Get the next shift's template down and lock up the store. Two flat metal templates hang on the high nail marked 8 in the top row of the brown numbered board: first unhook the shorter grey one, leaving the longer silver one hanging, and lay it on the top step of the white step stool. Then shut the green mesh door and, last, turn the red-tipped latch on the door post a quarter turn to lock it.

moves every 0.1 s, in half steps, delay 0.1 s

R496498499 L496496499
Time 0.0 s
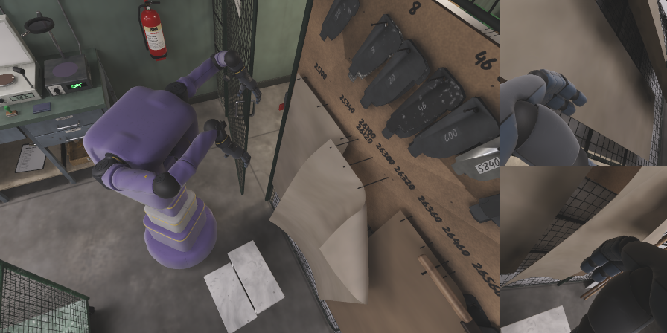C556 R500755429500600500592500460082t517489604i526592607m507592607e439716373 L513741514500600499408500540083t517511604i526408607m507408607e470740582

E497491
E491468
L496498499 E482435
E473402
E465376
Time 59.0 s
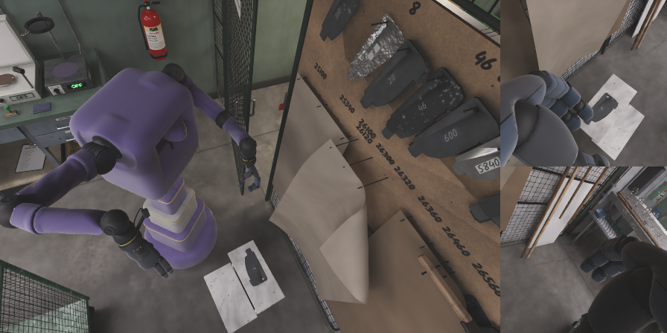C556 R440728311500600500573500432082t517489604i526592607m507592607e347689335 L510781410450571451418443501039t517487605i526433606m507433606e483764498

L507508514499492497500
L515520525498484495500
L525532541498474490500
L534538554499468488500
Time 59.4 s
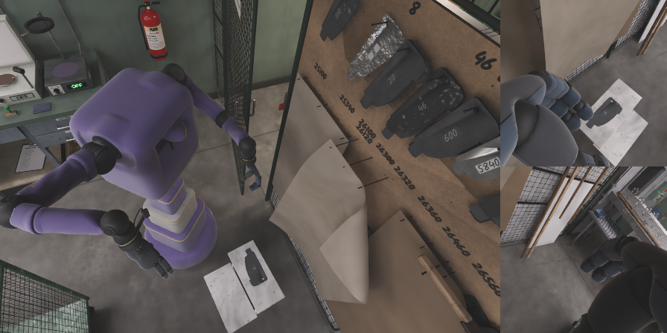C556 R440728311500600500573500432082t517489604i526592607m507592607e347689335 L514785414459573445416446492039t517487605i526433606m507433606e481767503

L537540563499464488500
L535540567500464487500
L531538574502464486500
L529536580504464486500
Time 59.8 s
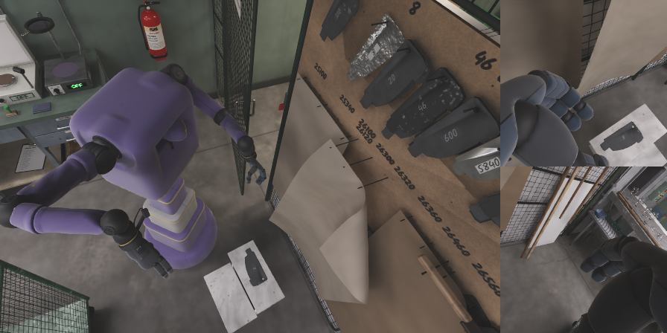C556 R440728311500600500573500432082t517489604i526592607m507592607e347689335 L524796430485576437417456466039t517487605i526432606m507432606e477774514

L526534585506464487500
L522532590506464487500e482516553
L518528594508464488500e481514555
L516528598509464486500e477512553
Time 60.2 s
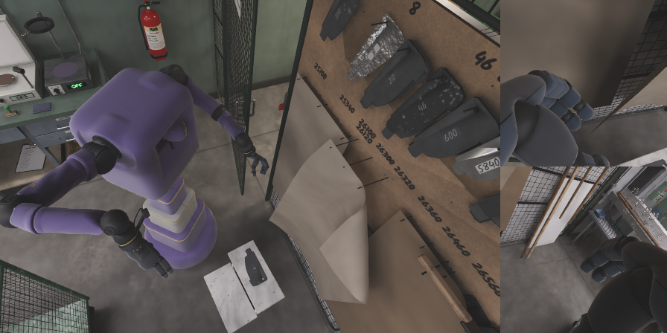C556 R440728311500600500573500432082t517489604i526592607m507592607e347689335 L530803449509580440426465443039t517487605i526432606m507432606e473778526

L512524603511466485500e475510553
L506520605513466486500e475508553
L501518606513466486500e475506553
L497514609513466486500e475502554
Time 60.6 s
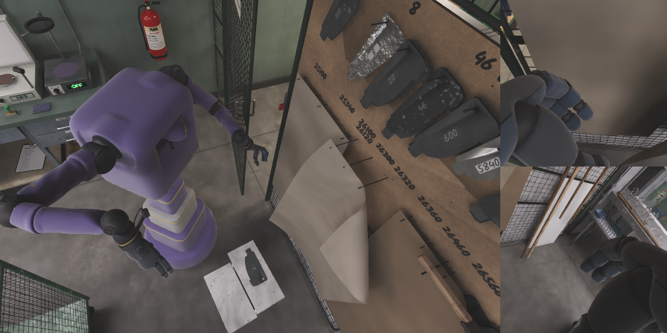C556 R440728311500600500573500432082t517489604i526592607m507592607e347689335 L532808469529582451438477425039t517487605i526432606m507432606e467780538

L491508608516468485500
L483506607518470486500
L469502605518470486500
L454498598518472486500e466494553
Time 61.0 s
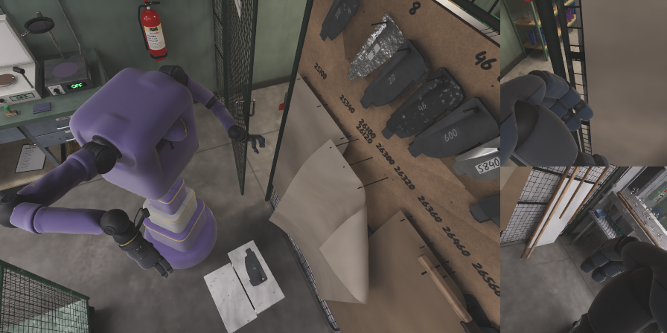C556 R440728312500600500573500432082t517489604i526592607m507592607e347689335 L529809492547583470456492411039t517487605i526432606m507432606e460780550

L434494588519476489500e465492552
L421492578519478489500
L416488571517478488500e439508536
L414486570517480488500e420518524
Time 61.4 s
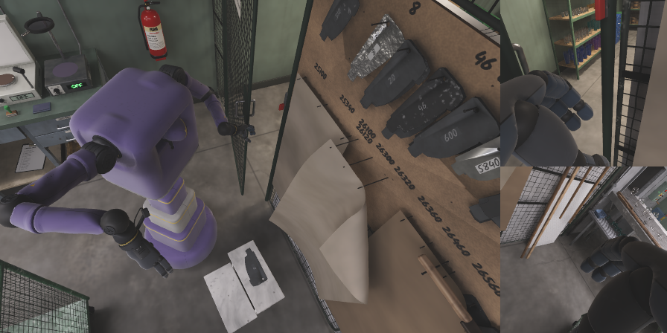C556 R440728312500600500573500432082t517489604i526592607m507592607e347689335 L512807513559580492474509404039t517487605i526432606m507432606e450779561

L420482573519480489500e409520519
L428476579521478488500e408514517
L446470587525476485500e415506516
L467466593527478484500e425500514
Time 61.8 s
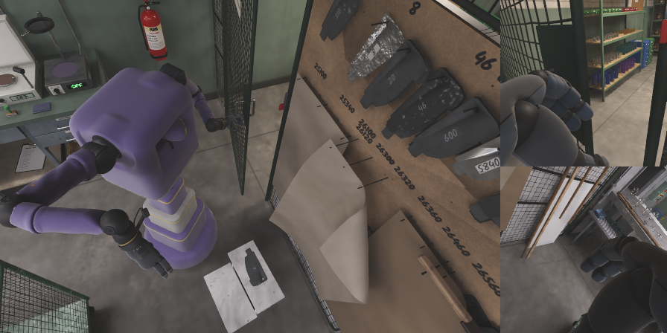C556 R440728312500600500573500432082t517489604i526592607m507592607e347689335 L500803528565575511489524404039t517487605i526432606m507432606e431782566

L493458596529478485500e439500507
L511454594526478486500e453504498
L525456584526482486500e464510488
L530458574524486487500e474514479
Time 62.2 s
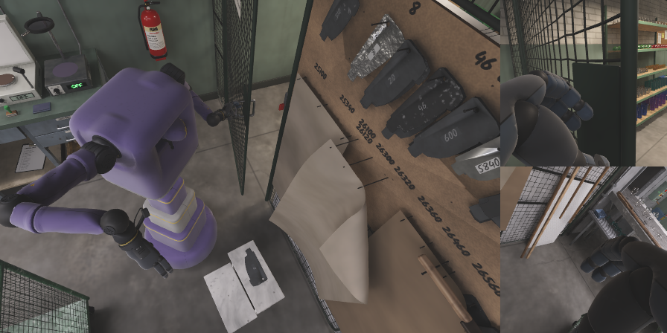C556 R440728312500600500573500432082t517489604i526592607m507592607e347689335 L502793551569562538508546411039t517487605i526432606m507432606e420782566

L527464557520488490500e484516477
L522474539512492493500e493514477
L527486523505496494500e502518472
L533494513498498495500e512522466
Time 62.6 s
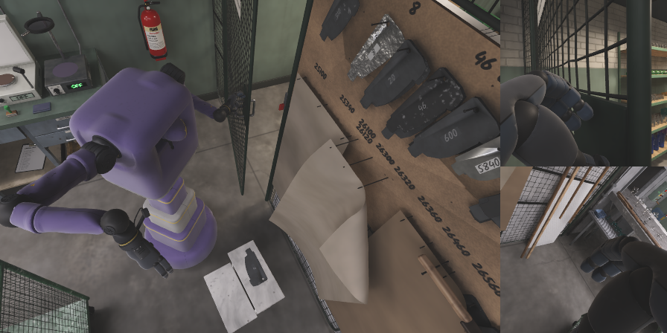C556 R440728312500600500573500432082t517489604i526592607m507592607e347689335 L507788558569555546514552416038t517487605i526433606m507433606e418786561

L541496511494498493500e524518472
L548498511493498492500i500499501e535510481
L552498511490498493500e542506486
L553498514490498493500i500498501e545504488
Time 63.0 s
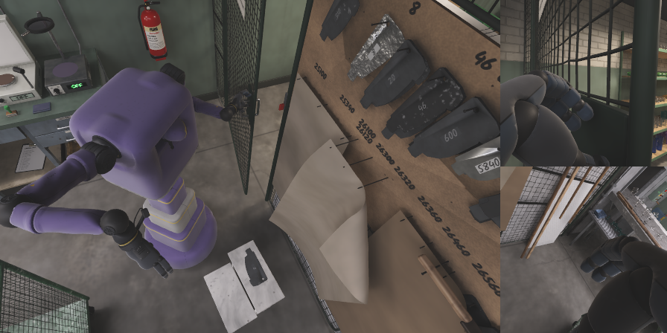C556 R440728311500600500573500432082t517489604i526592607m507592607e347689335 L519788560572554544519545413039t517487605i526432606m507432606e425789556

L555498515491498491500e545502488
L557498516491498491500i500499500e548500487
L559498516489498490500e549498485
L560498519489498490500e549496485
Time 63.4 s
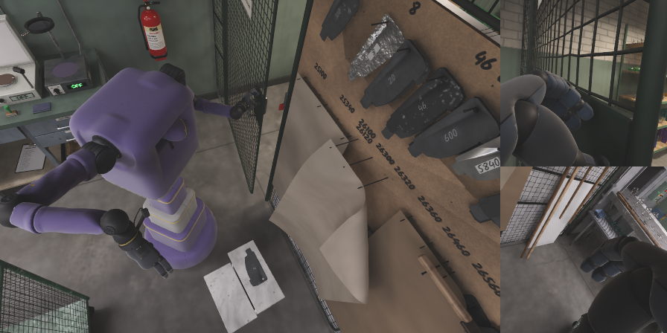C556 R440728311500600500573500432082t517489604i526592607m507592607e347689335 L530788562574553542523539411040t517487605i526432606m507432606e435789553

L558498518491498491500e548496487
L553498518491498491500e545494488
L549498518490498493500
L543496518492498494500
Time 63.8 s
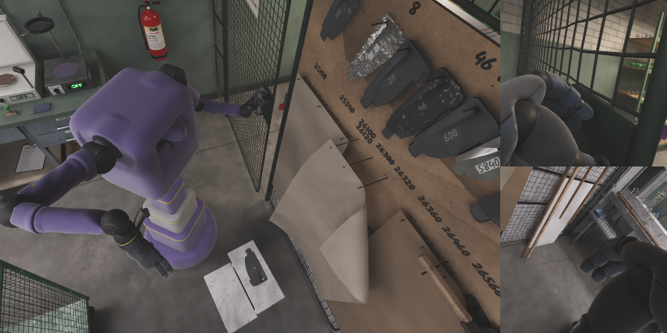C556 R440728312500600500573500432082t517489604i526592607m507592607e347689335 L544788566577551539527530408040t517487605i526432606m507432606e445788550

L539496516494498495500
L535498514494498495500
L532498513494498495500
L527498513495500496500
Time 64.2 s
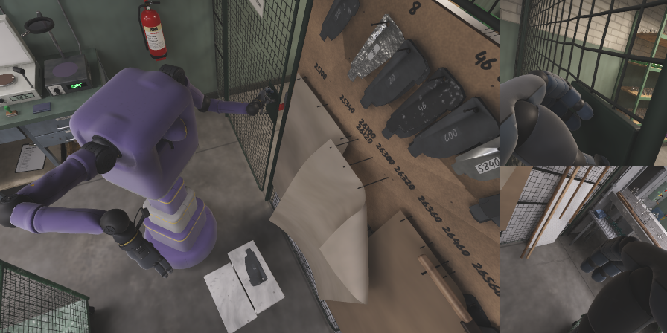C556 R440728312500600500573500432082t517489604i526592607m507592607e347689335 L551788569578550538529525408040t517487605i526432606m507432606e452786547

L522496510495500496500
L517496510
L508498506499500497500
L501498503
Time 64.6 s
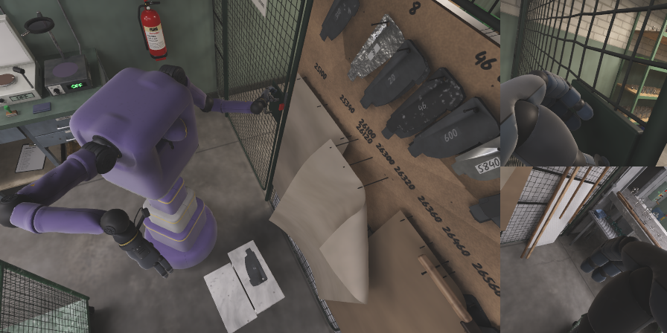C556 R440728312500600500573500432082t517489604i526592607m507592607e347689335 L555788570579549537530523407040t517487605i526432606m507432606e455785547

hold
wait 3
L497500501
hold
hold
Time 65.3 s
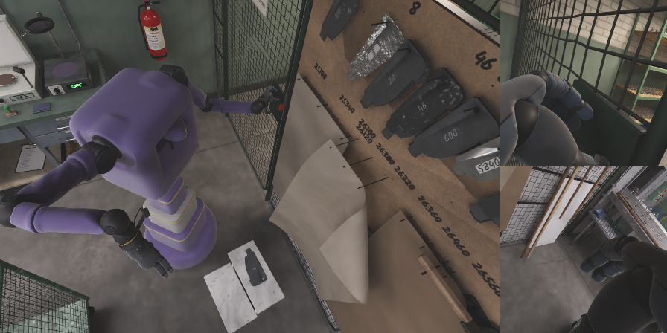C556 R440728312500600500573500432082t517489604i526592607m507592607e347689335 L555788570579549537529523407040t517487605i526432606m507432606e455785547

hold
L501498503
L505498504
L508498506
L508498506
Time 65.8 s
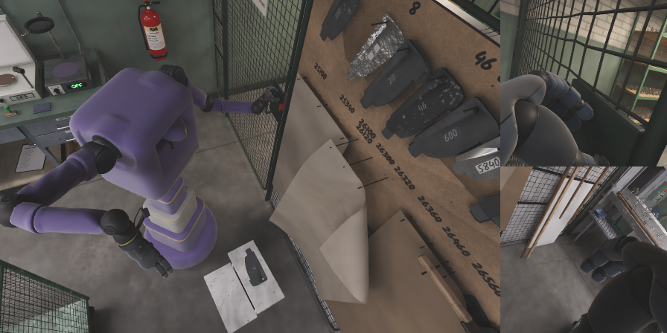C556 R440728312500600500573500432082t517489604i526592607m507592607e347689335 L556789570579549537530523407039t517487605i526432606m507432606e456784546

L509496504
L513496506
L499498502
L499498502500502500500i500499501
